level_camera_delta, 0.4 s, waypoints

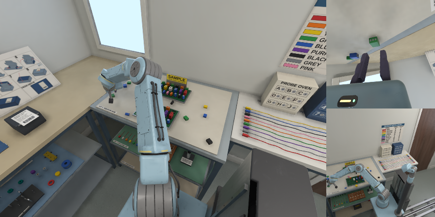R -345 568 765, -27 84 47, -88 -2 -48, 28. Base. Head -63 43. Camera 627, 0 68 73, 100 0 0

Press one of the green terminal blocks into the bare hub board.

R501513504500500500500 B500500500
